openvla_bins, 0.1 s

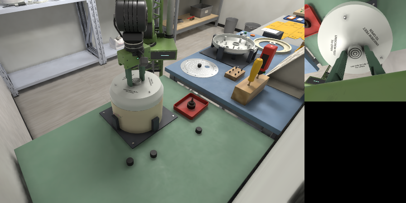R -63 -75 706, -1 76 66, -75 43 -50, 48. Base. Camera 585, 0 -75 -66

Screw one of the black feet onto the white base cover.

129 126 124 128 130 130 118 128 128 128
